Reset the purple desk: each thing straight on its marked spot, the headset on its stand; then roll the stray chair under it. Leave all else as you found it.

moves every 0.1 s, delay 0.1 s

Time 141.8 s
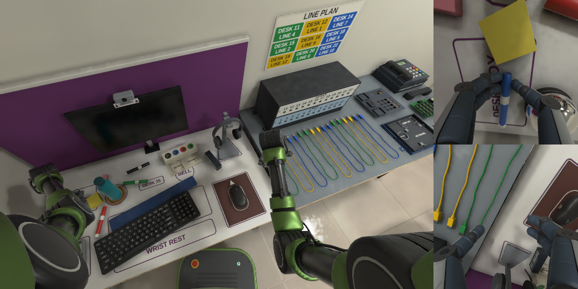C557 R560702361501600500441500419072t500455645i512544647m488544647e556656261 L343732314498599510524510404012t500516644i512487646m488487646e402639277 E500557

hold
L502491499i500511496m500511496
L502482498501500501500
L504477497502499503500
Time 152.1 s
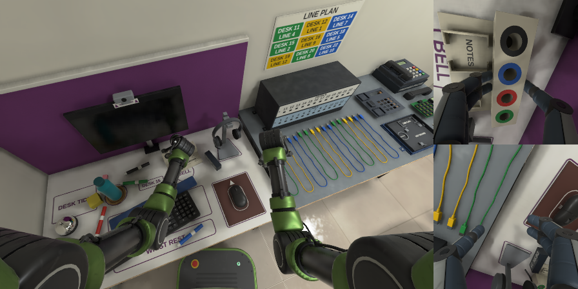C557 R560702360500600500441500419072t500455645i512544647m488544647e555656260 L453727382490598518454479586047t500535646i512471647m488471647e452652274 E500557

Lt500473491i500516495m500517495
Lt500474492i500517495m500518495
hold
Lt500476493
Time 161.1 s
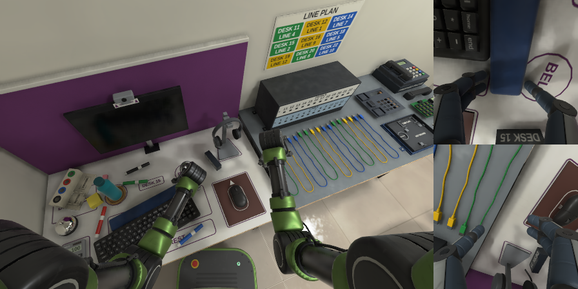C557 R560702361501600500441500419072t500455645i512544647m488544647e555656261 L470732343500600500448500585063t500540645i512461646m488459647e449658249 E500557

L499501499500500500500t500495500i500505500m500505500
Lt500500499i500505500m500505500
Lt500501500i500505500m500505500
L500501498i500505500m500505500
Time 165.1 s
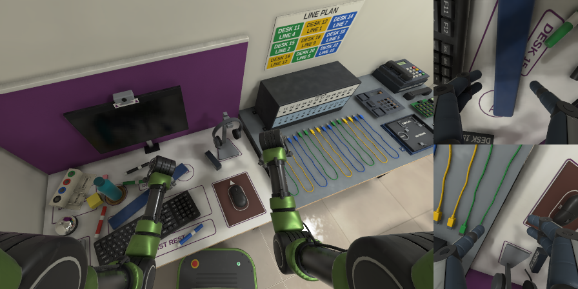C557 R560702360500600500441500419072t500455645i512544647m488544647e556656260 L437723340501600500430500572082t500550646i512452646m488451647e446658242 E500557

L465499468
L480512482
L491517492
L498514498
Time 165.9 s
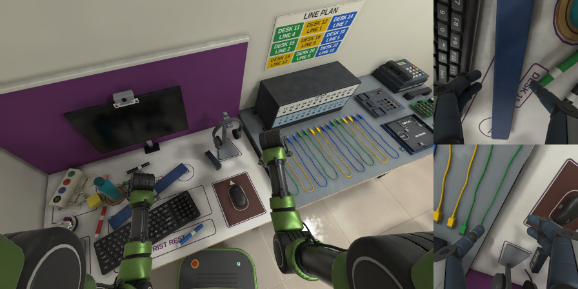C557 R560702361501600500441500419072t500455645i512544647m488544647e555656261 L423725327500600500430500571082t500550646i512451646m488451647e448657230 E500557

L500501499t500496500i500505500m500504500
L500509499t500495500m500505500
L500517500i500505500m500505500
L500520500t500495500i500505500m500505500
L500518500500501500500t500495500i500505500m500505500
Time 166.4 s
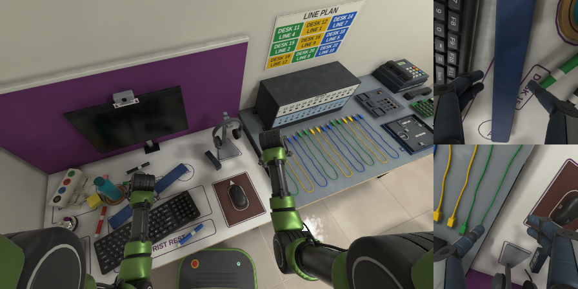C557 R560702361501600500441500419072t500455645i512544647m488544647e555656261 L423727327500600500430500571073t500546646i512456646m488455647e448657230 E500557

L499512499t500495500i500505500m500505500
Lt500495500i500505500m500505500
Lt500495500i500505500m500505500
Lt500495500i500505500
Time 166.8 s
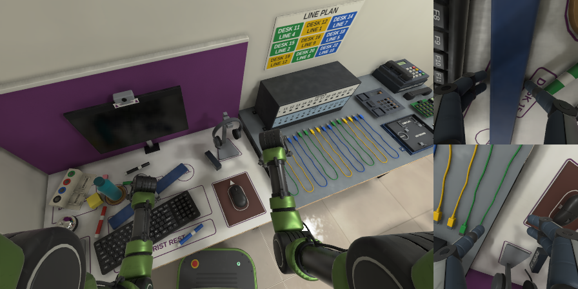C557 R560702361501600500441500419072t500455645i512544647m488544647e555656261 L423732328500600500431500572062t500540646i512462646m488461646e448657232 E500557

Lt500495500i500505500m500505500
Lt500495500i500505500m500505500
Lt500495500i500505500m500505500
Lt500500499i500500501m500505500
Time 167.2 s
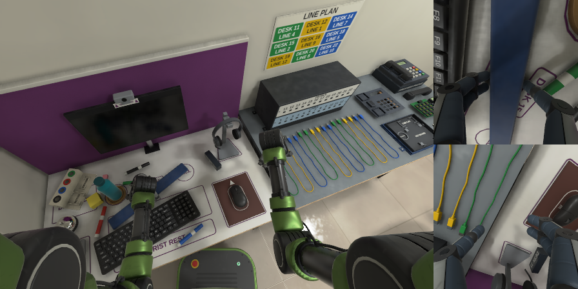C557 R560702361501600500441500419072t500455645i512544647m488544647e555656261 L423732328500600500431500572054t500537646i512466646m488465646e448657232 E500557

Lm500505500
Lt500498500i500501500m500501500
Lt500488498i500507499m500506499
L501499499t500479495i500513497m500512497
L503487502t500474493i500519496m500518496
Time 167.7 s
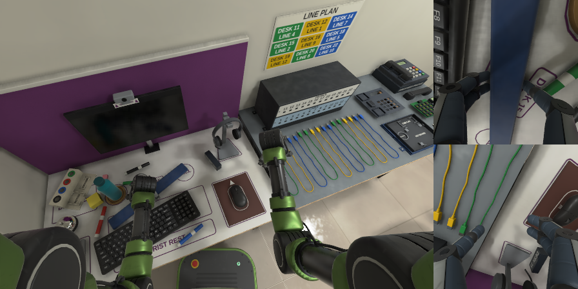C557 R560702361501600500441500419072t500455645i512544647m488544647e555656261 L423732328500600500431501572050t500535645i512467646m488467646e448657232 E500557

L507474509t500477494
L519470528t500478494i500521495m500520495
L533476546
L544486560
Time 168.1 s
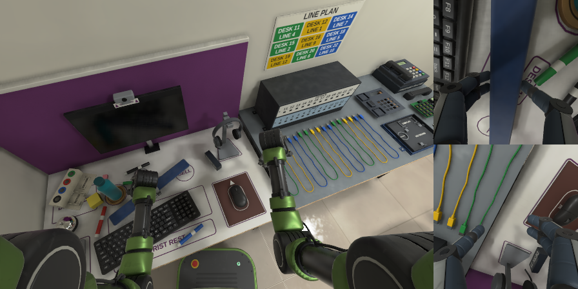C557 R560702361501600500441500419072t500455645i512544647m488544647e556656261 L427725333500600500431500572046t500532644i512469646m488469646e448658233 E500557

L549493565
L551495566
L551494566
L550493566
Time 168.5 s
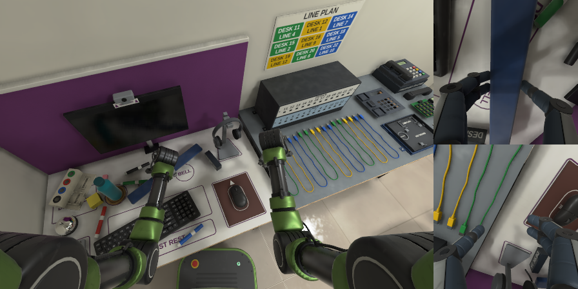C557 R560702360501600500441500419072t500455645i512544647m488544647e555656260 L445723358500600499431500572046t500532644i512469646m488469646e448656260 E500557

L546494565501499500500
L537503556
L526512544
L514520526
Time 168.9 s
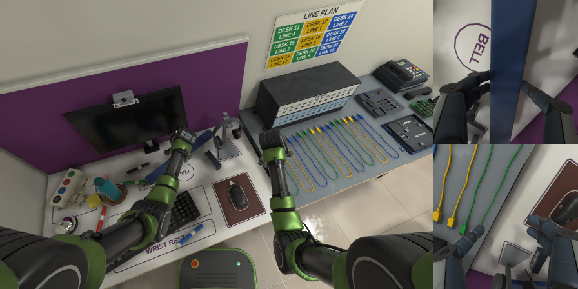C557 R560702360501600500441500419072t500455645i512544647m488544647e555656260 L459724379499600500430500571046t500532644i512469646m488469646e455648283 E500557

L506522513
L502520503
L500515500
L500508498
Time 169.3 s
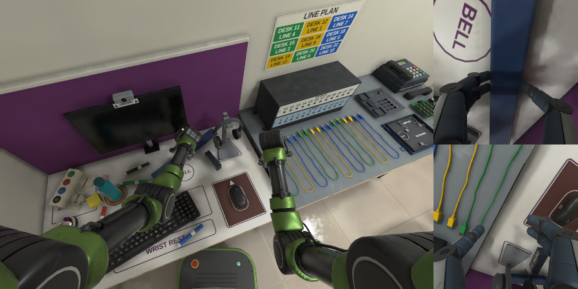C557 R560702360501600500441500419072t500455645i512544647m488544647e555656260 L460730382500600500430500571046t500532644i512469646m488469646e456644290 E500557

L500503499
hold
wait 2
L500499499t500489498i500510498m500510498
L501498499t500501500i500501500m500501500
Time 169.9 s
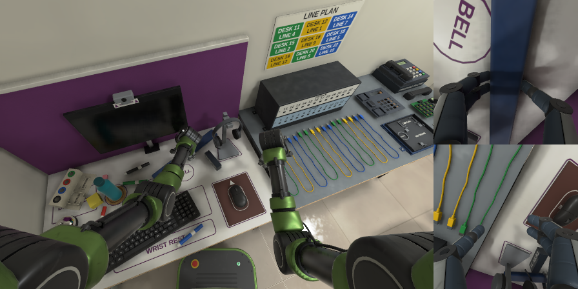C557 R560702360501600500441500419072t500455645i512544647m488544647e555656260 L461732382500600500430500572046t500532644i512469646m488469646e457643291 E500557

Lt500501500i500499500m500499500
L501496499t500501500i500497500m500497500
L500489499t500502500i500496500m500496500
L499480498t500507500i500492500m500492500
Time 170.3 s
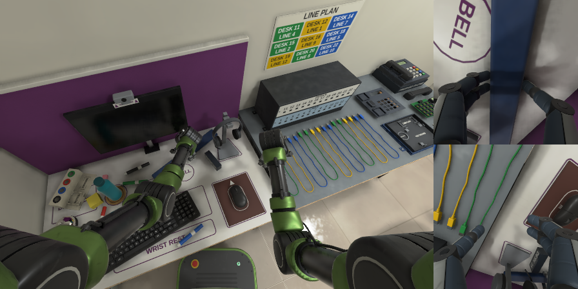C557 R560702360501600500441500419072t500455645i512544647m488544647e555656260 L461732382500600500430500572052t500535645i512466647m488466647e457643291 E500557

L497468492t500517500i500484500m500484500
L493460482500499499500t500522500i500478500m500479500
L488454472501494496500t500522501i500475500m500475500
L483453463503487492500t500517501m500483500
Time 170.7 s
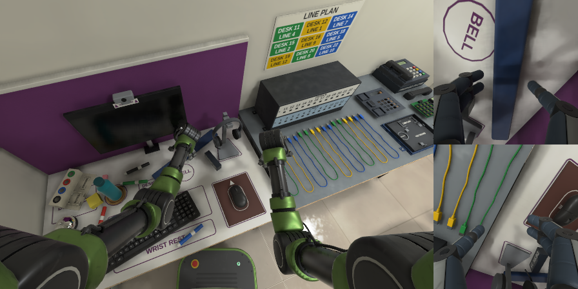C557 R560702360500600500441500419072t500455645i512544647m488544647e555656260 L460723380500600500430500571082t500551645i512451647m488451647e455647285 E500557

L477453455505476486500t500512500i500489499m500488499
L472453450506466480500
L466454446508458476500
L462457443509453474500m500499500
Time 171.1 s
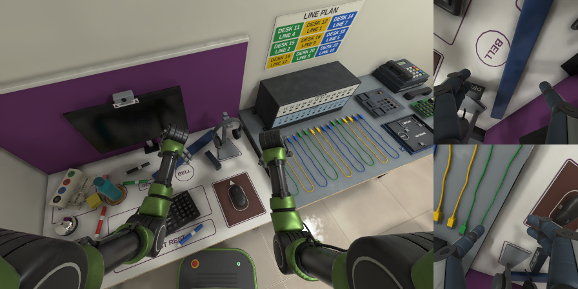C557 R560702360500600500441500419072t500455645i512544647m488544647e555656260 L453706367513599508416507553119t500569646i512433647m488433647e450654267 E500557

L458462443510449474500
L456466444510448474500
L454472447510447475500
L452478450509447476500
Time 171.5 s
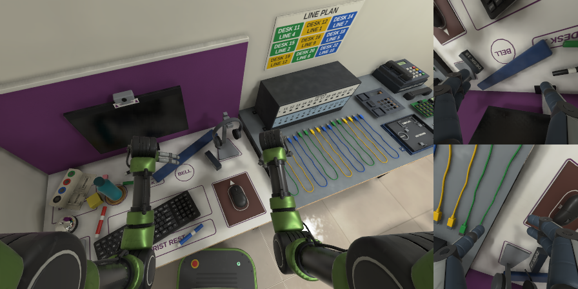C557 R560702360500600500441500419072t500455645i512544647m488544647e556656260 L439691346532587537407536495120t500569646i512432646m488432646e447658241 E500557

L449485454509446478500
L447490457508446479500
L444495460508446479500
L443499463507446479500
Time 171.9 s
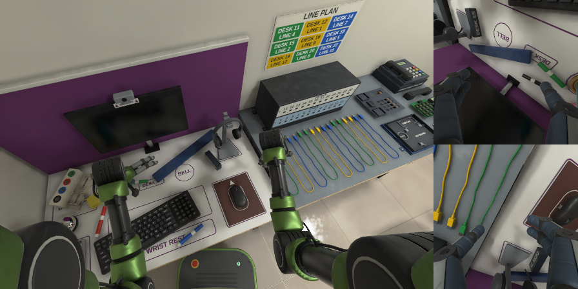C557 R560702361500600500441500419072t500455645i512544647m488544647e556656261 L423686333524575561434559454120t500569646i512432646m488432646e451657229 E500557

L441504466506445480500
L439507469505445480500
L438511471504445480500
L437513474503445480500
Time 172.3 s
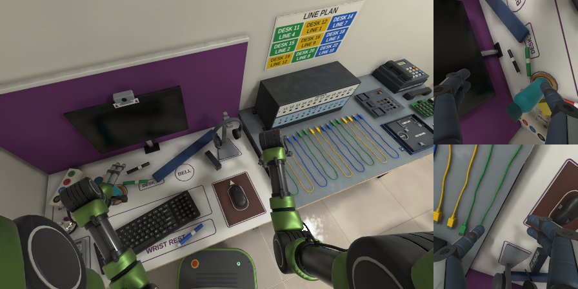C557 R560702361500600500441500419072t500455645i512544647m488544647e555656261 L399686320492566574498574433120t500569646i512432646m488432646e460656228 E500557

L436516476502445480500
L435517477501445480500
L435519478500446479500
L436519480500446478500
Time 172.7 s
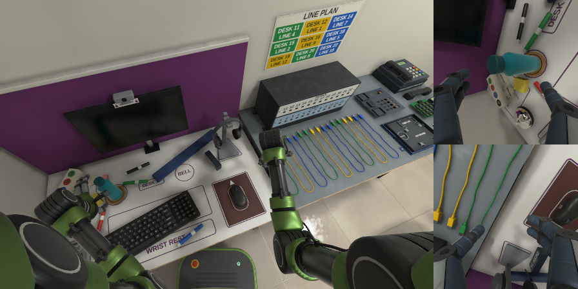C557 R560702361500600500441500419072t500455645i512544647m488544647e555656261 L379691313466569564549571449120t500569646i512432646m488432647e457657234 E500557

L437520481499446476500
L439520482498447475500
L442519482497448473500
L446517483496449472500
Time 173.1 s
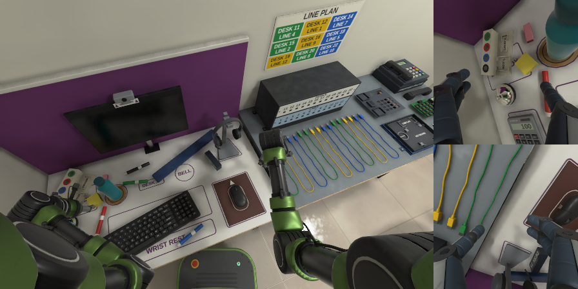C557 R560702361501600500441500419072t500455645i512544647m488544647e556656261 L355700305455583532588547500120t500569646i512432646m488432647e436657247 E500557

L453514483496449470500
L460511483496451469500
L470508482496454469500
L480506482496459471500
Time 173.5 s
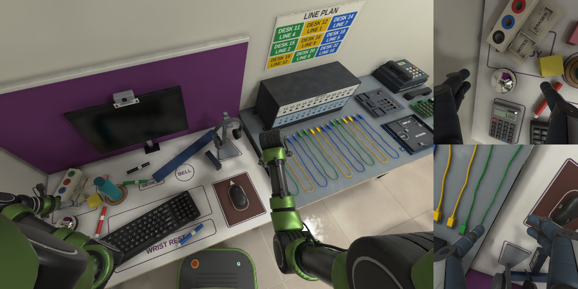C557 R560702361501600500441500419072t500455645i512544647m488544647e556656260 L339706298477597507583516553120t500569646i512432646m488432647e415651254 E500557

L494511483498471479500
L504516484499484489500
L508520489
L506519494
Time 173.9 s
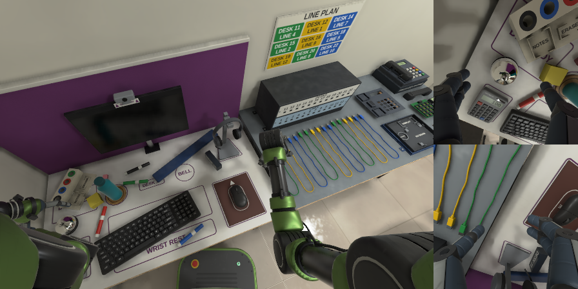C557 R560702361501600500441500419072t500455645i512544647m488544647e556656261 L337709293499600500564500577120t500569646i512432646m488432647e408649254 E500557

L503513498
hold
hold
hold
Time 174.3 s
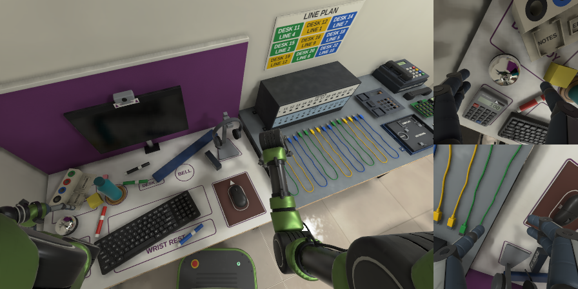C557 R560702361501600500441500419072t500455645i512544647m488544647e556656261 L338715292500600500564500577120t500569646i512432646m488432647e409649254 E500557

hold
L501513499t500496500i500505500m500504500
L501527499m500505500
L501538499t500496500i500505500m500505500
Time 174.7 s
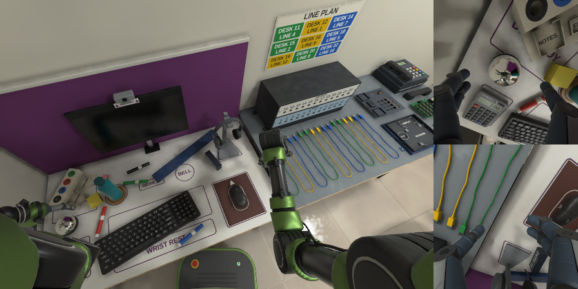C557 R560702361501600500441500419072t500455645i512544647m488544647e556656261 L338717292500600500564500577116t500567646i512435647m488434647e408649254 E500557

L500538498t500496500i500505500m500505500
L500532498t500496500i500505500m500505500
L501524498t500496500i500505500m500505500
L501513499t500496500i500505500m500505500
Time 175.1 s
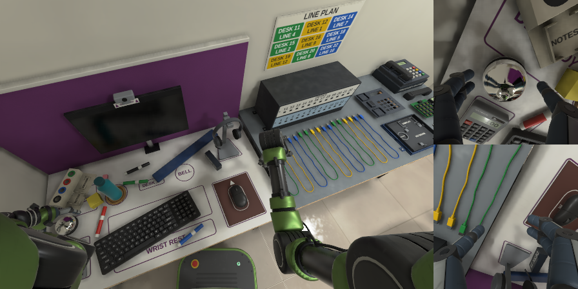C557 R560702361501600500441500419072t500455645i512544647m488544647e556656261 L338729292500600500564500577106t500563646i512440646m488440647e406648254 E500557

L502506499500500500500t500496500i500505500m500505500
Lt500496500i500505500m500505500
Lt500496499i500506500m500505500
Lt500496499i500506500m500506500
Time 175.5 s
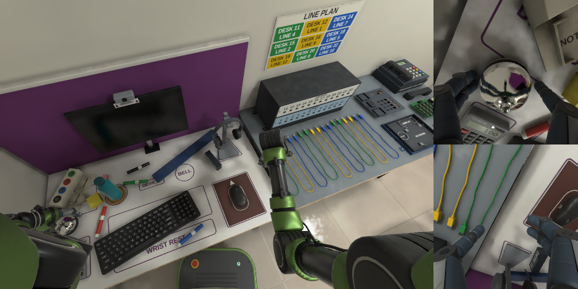C557 R560702361501600500441500419072t500455645i512544647m488544647e556656261 L337732292500600500564500577096t500558646i512445646m488444646e404647255 E500557

Lt500495500i500506500m500506500
Lt500494500i500506500m500506500
Lt500494500i500506500m500506500
Lt500494500i500506500m500506500
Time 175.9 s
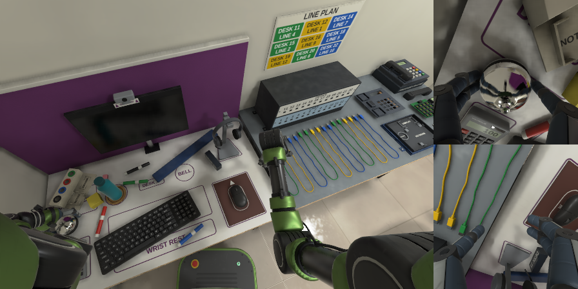C557 R560702361501600500441500419072t500455645i512544647m488544647e556656261 L337732292500600500564501577085t500553645i512451646m488450646e404647255 E500557

Lt500494501i500506501m500506501
Lt500499501i500501501m500506501
Lt500490500i500508500m500508500
Lt500480498i500515499m500514499
Lt500472496i500521498m500520498
Li500521498m500521498
Lt500474496i500523498m500522498
Lt500474496
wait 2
L503488499
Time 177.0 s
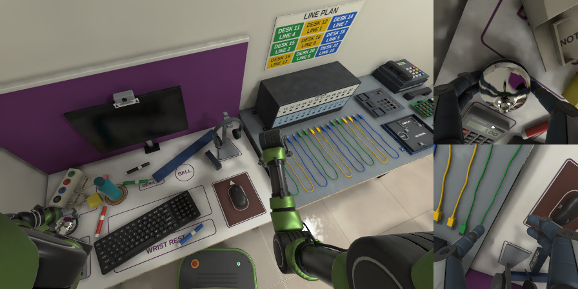C557 R560702361501600500441500419072t500455645i512544647m488544647e556656261 L337732292500600499564501577076t500547645i512454646m488453646e404647255 E500557

L507476498500500500500
L520466494
L537464491499501501500
L556467492498503501500
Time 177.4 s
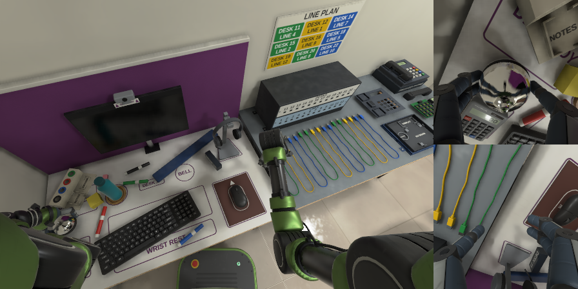C557 R560702361501600500441500419072t500455645i512544647m488544647e556656260 L341725291499600499564501577076t500547645i512454646m488453646e410649253 E500557

L568469496496504502500
L576472504496505502500
L578473513496505502500
L576474522497505502500
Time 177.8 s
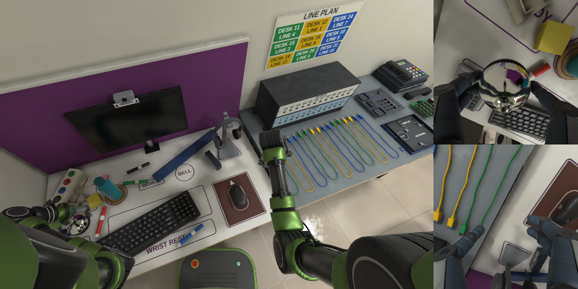C557 R560702361501600500441500419072t500455645i512544647m488544647e556656261 L364714291496600495567506574076t500547645i512454646m488453646e431656248 E500557

L574474530498505502500
L572476536499504502500
L570478540500504501500
L569481544500504500500
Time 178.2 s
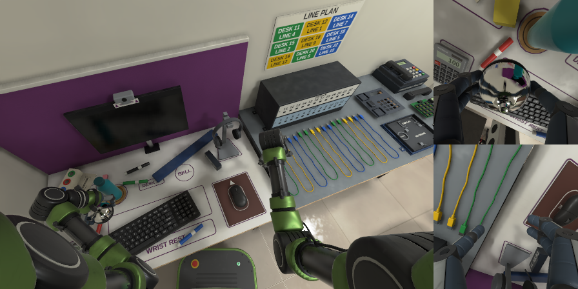C557 R560702361501600500441500419072t500455645i512544647m488544647e556656261 L389706301493599493571510570076t500547645i512454646m488453646e447658242 E500557

L568485547501504500500
L567490549502504499500
L567495551502504499500
L566501552503504498500
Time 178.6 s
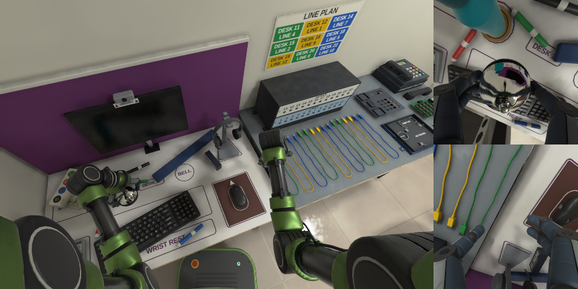C557 R560702361501600500441500419072t500455645i512544647m488544647e555656261 L415701320492599494574510566076t500547645i512454646m488453646e449658238 E500557

L565508552503504498500
L564517551503504497500
L563524550503504496500
L560532549503504496500
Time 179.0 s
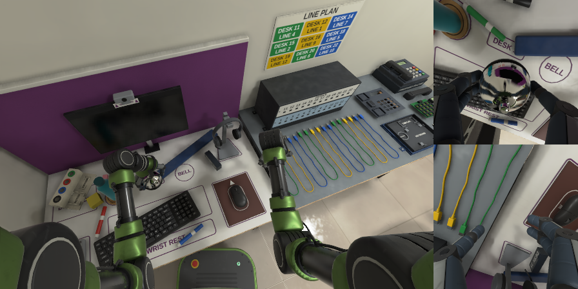C557 R560702361501600500441500419072t500455645i512544647m488544647e555656261 L437705337494600496578507563076t500547645i512454646m488453646e446658245 E500557

L557538546503504496500
L551543541503504496500
L544544535503504495500
L531541525
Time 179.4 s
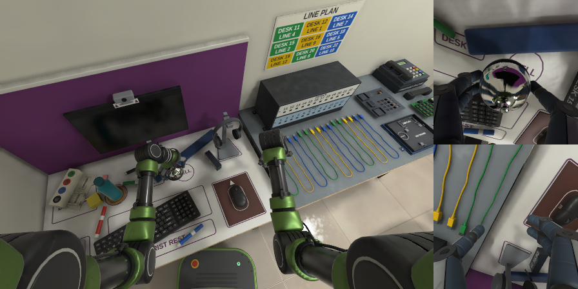C557 R560702360501600500441500419072t500455645i512544647m488544647e555656260 L455719352498600499581503559076t500547645i512454646m488453646e446657256 E500557

L520536516
L509529508
L504522504
L501513501
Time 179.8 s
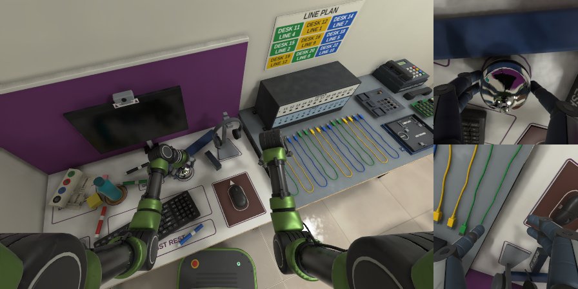C557 R560702360501600500441500419072t500455645i512544647m488544647e555656260 L460731356500600500581500558076t500547645i512454646m488453646e446656262 E500557

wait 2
L500500499
hold
Lt500480498i500517499m500517499
L500499499t500493500i500506500m500506500
L501498499t500501500i500499500m500499500
L501497499t500502500i500498500m500498500
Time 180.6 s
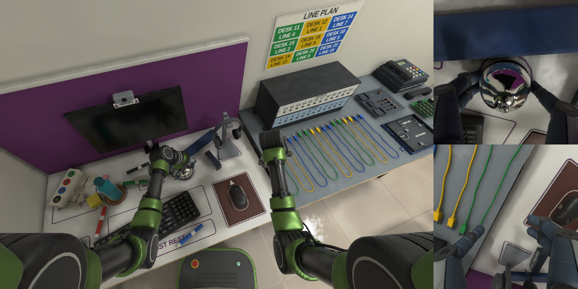C557 R560702360501600500441500419072t500455645i512544647m488544647e555656260 L460732356500600500581500558077t500547645i512454646m488453646e446656262 E500557

L501495499t500503500i500497500m500497500
L500484499t500503500i500496500m500496500
L500471499t500507500i500493500m500493500
L500457499
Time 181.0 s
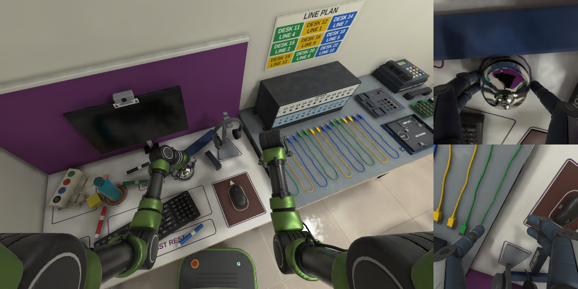C557 R560702360501600500441500419072t500455645i512544647m488544647e555656260 L460729356500600500582500558085t500551645i512450647m488449646e446656261 E500557

L500452499m500497500
L500463499
hold
hold
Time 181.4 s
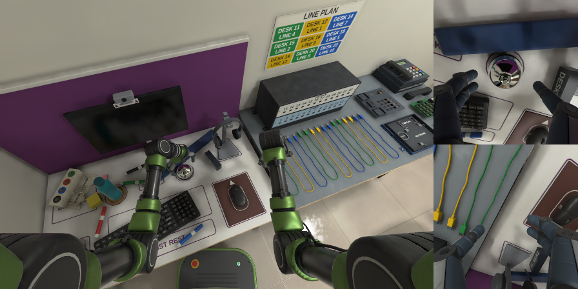C557 R560702360501600500441500419072t500455645i512544647m488544647e555656260 L460715356500600500581500558094t500556645i512445647m488445646e446656259 E500557

hold
hold
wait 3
L499500499
hold
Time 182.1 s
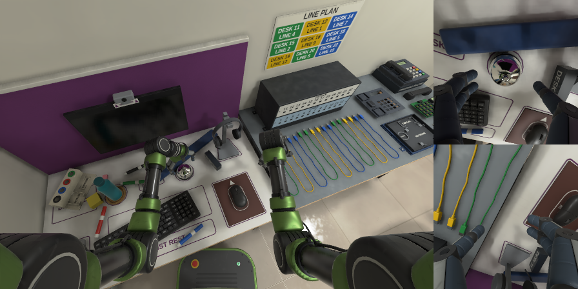C557 R560702360501600500441500419072t500455645i512544647m488544647e555656260 L460714356500600500581500558094t500556645i512445646m488445646e446656260 E500557

hold
hold
L488490494t500494500i500505500m500505500
L474479488
L456465480500498499500t500494500i500505500m500505500
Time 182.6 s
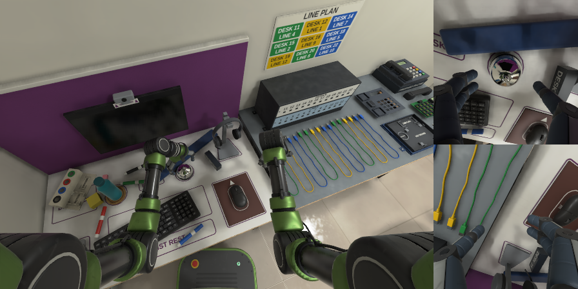C557 R560702360501600500441500419072t500455645i512544647m488544647e555656260 L459714356500600500581500558092t500555645i512446646m488446646e446656259 E500557

L444457475500496498500t500498500i500501500m500501500
L436453472498490496500t500493500i500505500m500505500
L433452472497484494500t500498500i500503500m500503500
L431452472495478492500t500494500i500504500m500504500
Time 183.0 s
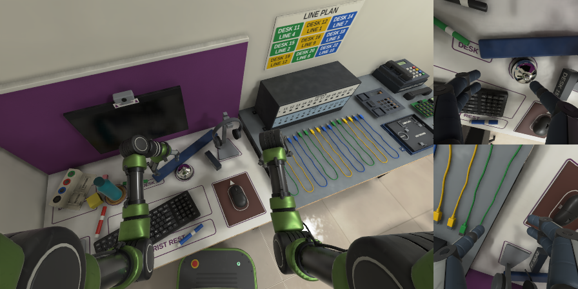C557 R560702360500600500441500419072t500455645i512544647m488544647e555656260 L439699348503600500577497564079t500547645i512452646m488452646e443657253 E500557

L429453472495474491500t500501500i500501500m500501500
L427456472494470488500
L425460471494465486500
L423468470495458482500
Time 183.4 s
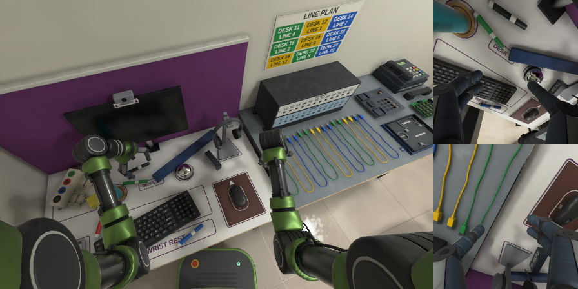C557 R560702360500600500441500419072t500455645i512544647m488544647e555656260 L415683338517599498553493585077t500547645i512453646m488453646e438657255 E500557

L420477470495452480500
L420494469497447477500
L421509468498446476500
L427529468500449478500
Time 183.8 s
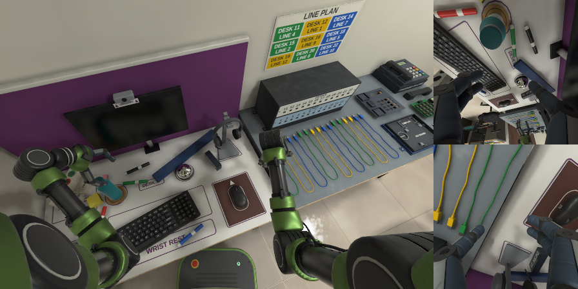C557 R560702360500600500441500419072t500455645i512544647m488544647e556656260 L389677328539591509497491600077t500548645i512453646m488453646e430656254 E500557

L432543468501455480500
L439556470502462484500
L445563472503469487500
L453568475502478492500
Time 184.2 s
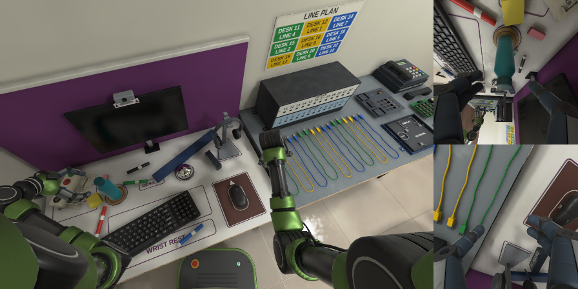C557 R560702361501600500441500419072t500455645i512544647m488544647e556656261 L366691318549580534446497584077t500548645i512453646m488453646e426655250 E500557

L461568479501487496500
L474560487500494499500
L486550495
L498536501499499500500
